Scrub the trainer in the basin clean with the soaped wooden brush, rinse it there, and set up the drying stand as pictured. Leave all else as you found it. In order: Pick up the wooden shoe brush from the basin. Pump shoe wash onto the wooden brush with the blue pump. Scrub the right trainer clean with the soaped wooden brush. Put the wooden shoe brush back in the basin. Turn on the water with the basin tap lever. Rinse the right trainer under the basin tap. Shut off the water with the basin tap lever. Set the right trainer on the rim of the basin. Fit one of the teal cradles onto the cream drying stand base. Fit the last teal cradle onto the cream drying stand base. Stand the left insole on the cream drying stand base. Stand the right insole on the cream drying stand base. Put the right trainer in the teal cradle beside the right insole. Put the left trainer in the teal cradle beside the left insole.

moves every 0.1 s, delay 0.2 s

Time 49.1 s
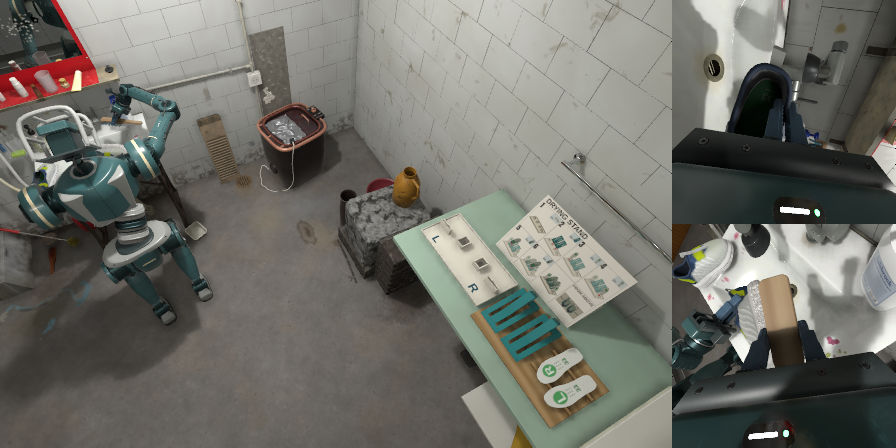C555 R203858663441578479503528596039e300814634 L173876633448521583497403523006e166873522

hold
R489511495506507496500 L483487488499502501500e492503484
R478522489511515492500 L464475476498503503500
R471527484514518491500 L454469470498503504500
R473530486514518492500e474485500 L455469471498503505500e460482468
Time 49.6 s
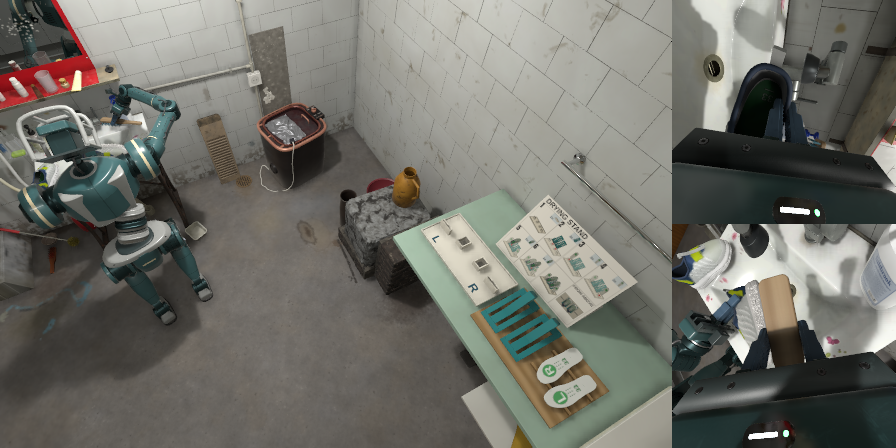C555 R202860662442580483507525596039e300813634 L171874632449522583498403524006e165873519

R474536487514517492500 L456468471498503505500e459477467
R475541486513517492500 L455468471498503504500e462473465
R476547486513517492500 L456469471498503504500e466471464
R478551487513517492500 L459471473498503504500e471470464
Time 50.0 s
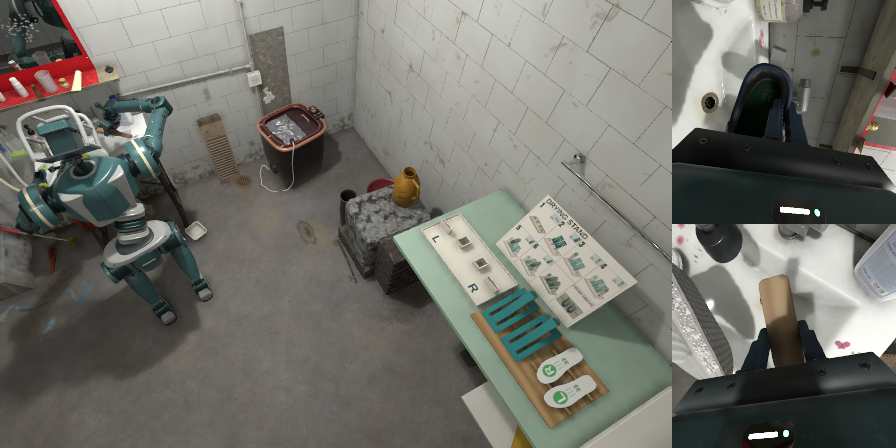C555 R189875655454587518536500593039e284808634 L150860617452521585507404528006e145864501

R481553491511514494500 L473481483499502503500e482480477
R485553496508511496500 L490492494
R492551502504506497500 L500499500
R496546504
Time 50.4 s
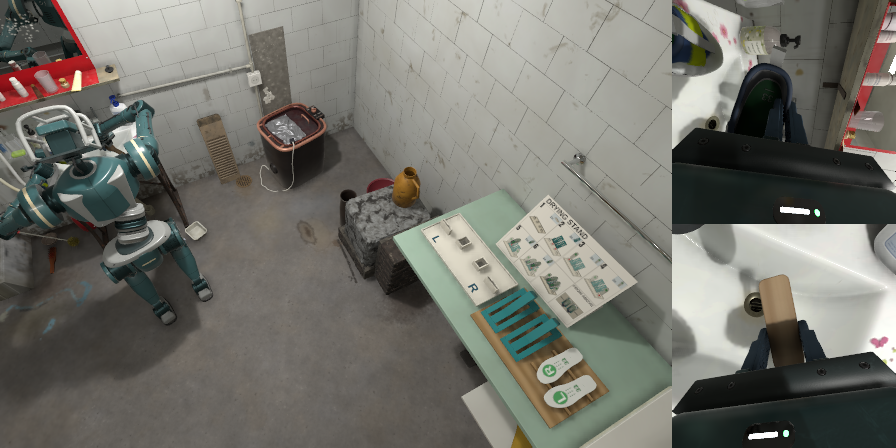C555 R181894651468586539553482583039e267813630 L136850608455521586512405530006e137856492

R499534504
R500523502
R501512501500501500500
hold
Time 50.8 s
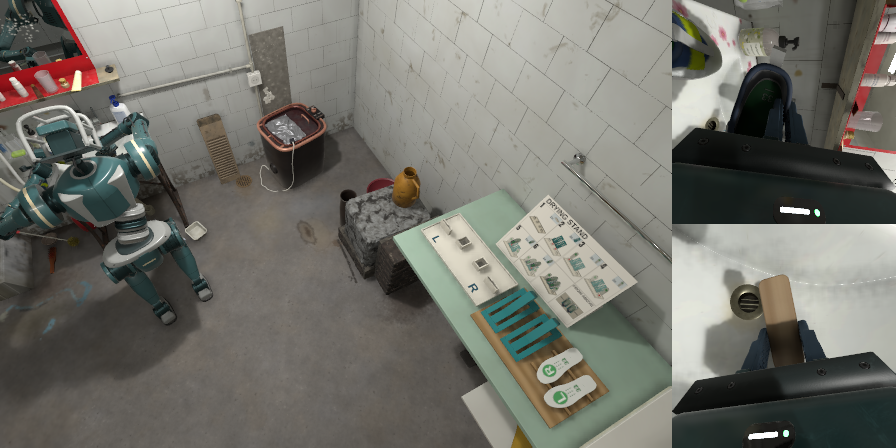C555 R178914651472585544556478580039e258828625 L136850608454521586513405530006e137856491

R501501501
hold
hold
hold
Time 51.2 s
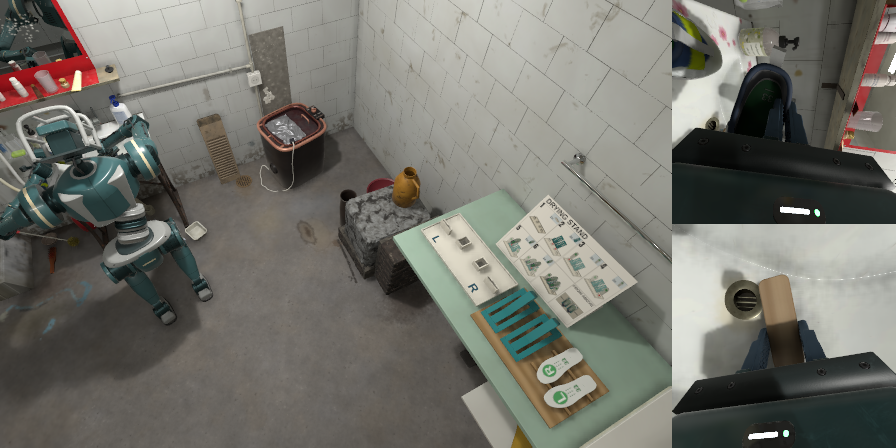C555 R178916652472585544557478579039e258829625 L136850608454521586513405530006e137856491

R500500500500500500519 L500501504500496502500
L500502507500493505500
R500500500 L500503509501492506500
L499503508501492506500
L500503508500492505500
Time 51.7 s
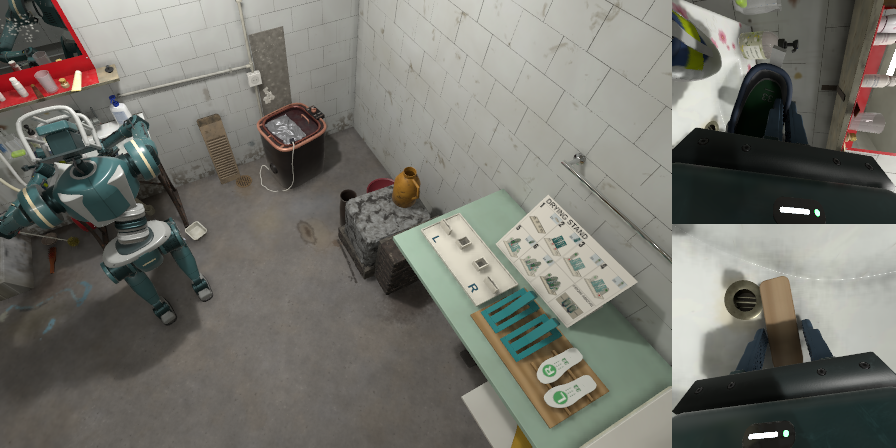C555 R178916652472585544557478579057e258829625 L136851610448519583515406531006e140859497

R500496500 L501503509500492505500
R501478498e504483505 L500503510500491506500
R502458497501500501476e512471510 L499504510500491506500
R501447502503500504500e515467511 L497506512500492506500
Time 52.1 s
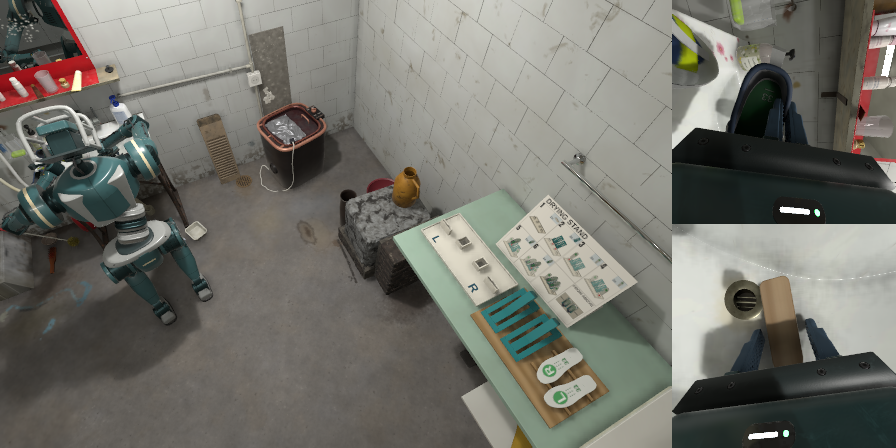C555 R178915652472585544557478579058e258828625 L136852613438515577518407533006e143862503

R498447511506501508500e516471509 L495510515499492505500
R492447525510502514500 L494512519498491505500
R489448537514503520500 L493514521497491505500e514501529
R487449544517503523500 L491517524497491505500e514501531
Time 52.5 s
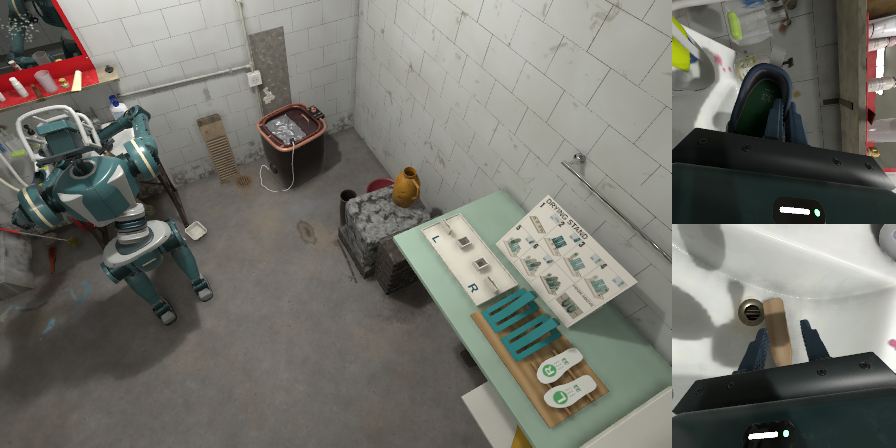C555 R178896653467581548558478578040e264816629 L134855619428509568522409536006e149863512

R486447545518503524500 L489518525497491505500e517497532
R486446545518503525500 L489518526496491505500
R489451542517503523500 L490518525496492505500
R494469527511502515500e504506500 L494512516498495503500
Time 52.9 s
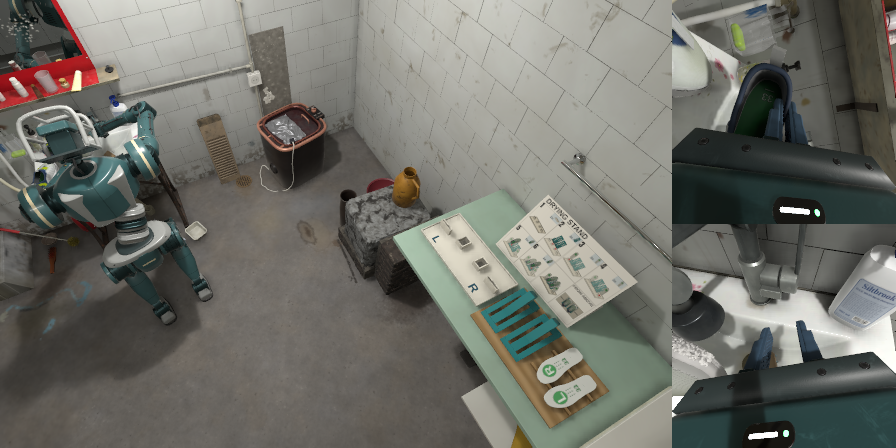C555 R172871672446551567570482570034e272815632 L130863630417506556524413544006e158862528

R498488510e500501500 L498505506e506497508
R499498501
L500501500
hold
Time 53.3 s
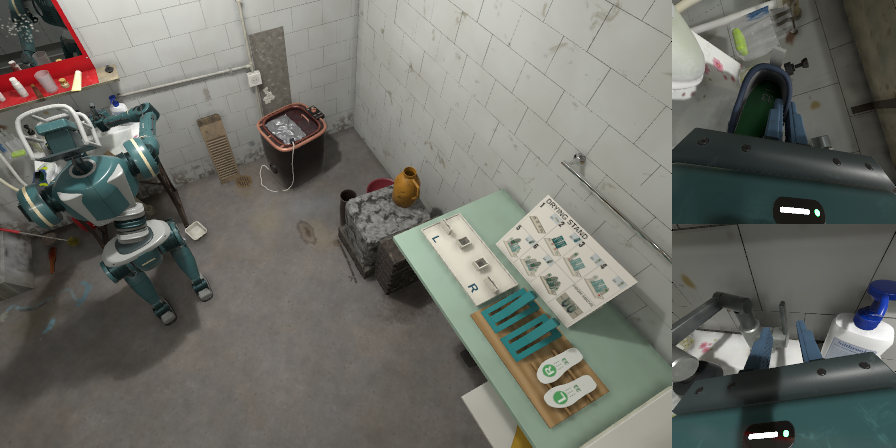C555 R169860682440531574574487566034e273817632 L127867635414504550524416548006e162861534

hold
R494504508
R487509516
R483511520
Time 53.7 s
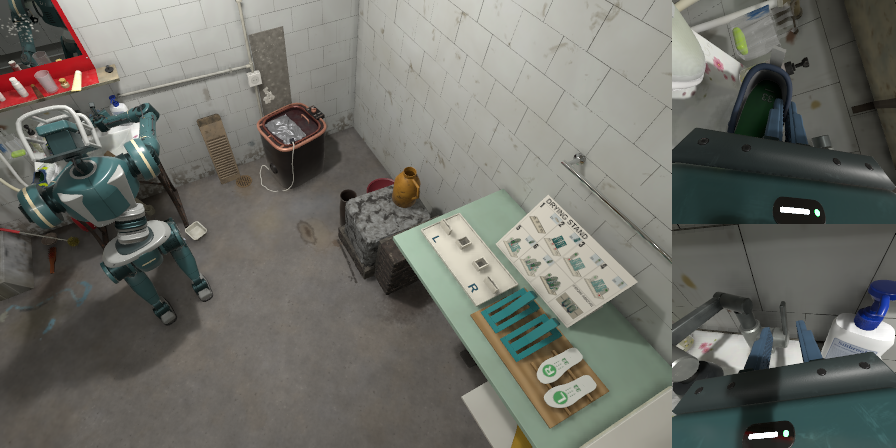C555 R169860682440531574574487566034e273817632 L127867635414504550524416548006e162861534

R483510520 L499500500500500500500
R484510520501500501500
R485510518
R491507511
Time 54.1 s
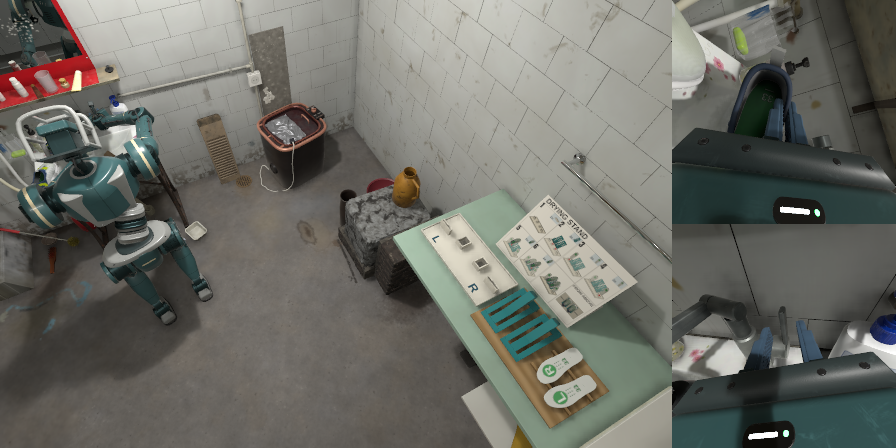C555 R163864690440531574574486566034e264821629 L127867635414505550524416548006e162861534

hold
hold
R500499500500500500466
hold
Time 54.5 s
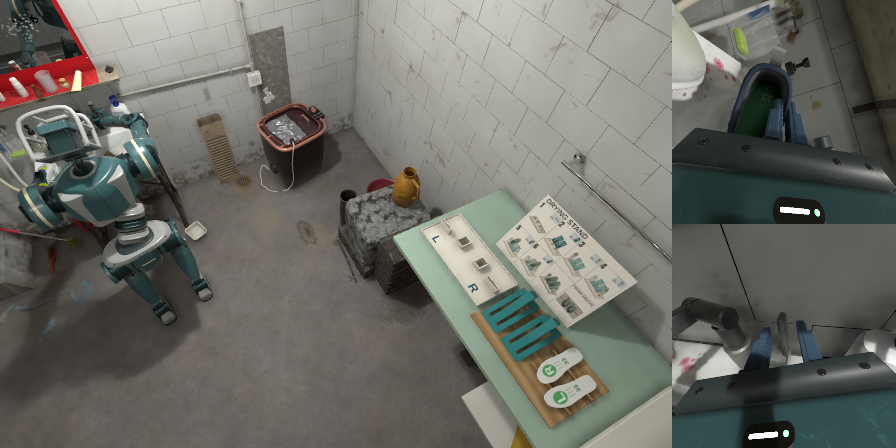C555 R159867694440530574574487566034e257825625 L127867635414505550524416548006e162861534

hold
hold
R500500500
hold
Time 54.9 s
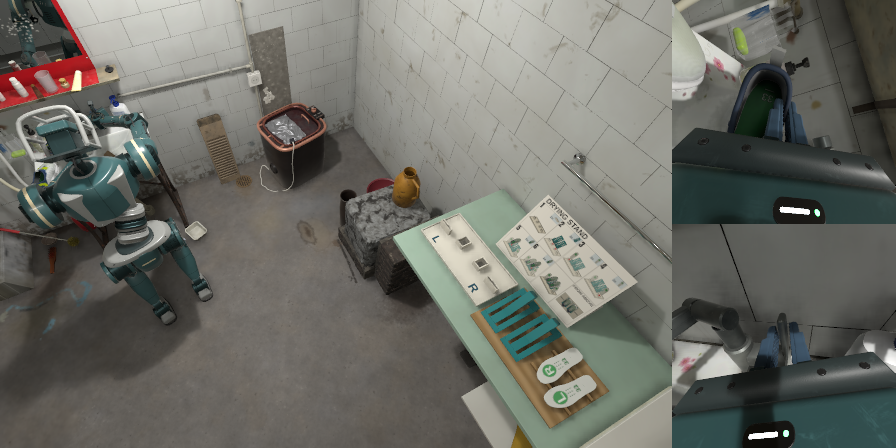C555 R159866694440530574574487566015e257825625 L127867635414505550524416548006e162861534

hold
hold
hold
hold
